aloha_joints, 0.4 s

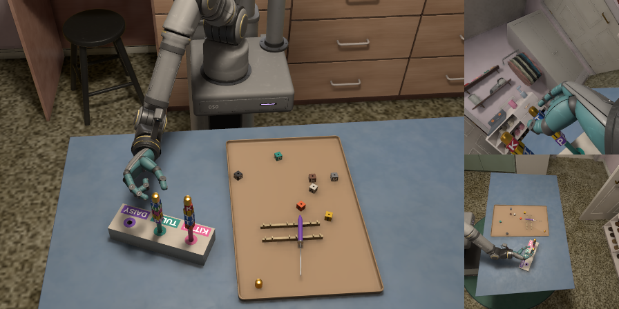R joints 24 37 -7 105 -31 -56 111, 625 -187 1012, 84 54 -4, 54 -84 0, 19, tips 13 17 104, 13 62 106, 5 37 62. Torso joints 515. Base. Camera 1356 -87 1852, -70 6 -71, 8 100 0
[0.415, 0.649, -0.120, 1.831, -0.536, -0.976, 1.938, 0.24, 0.013, 0.017, 0.104, 0.013, 0.062, 0.106, 0.005, 0.037, 0.062, 0.515, 0.000, 0.000, 0.000]

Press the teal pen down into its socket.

[0.371, 0.627, -0.115, 1.872, -0.375, -0.945, 1.839, 0.24, 0.013, 0.017, 0.104, 0.013, 0.062, 0.106, 0.005, 0.037, 0.063, 0.515, 0.000, 0.000, 0.000]
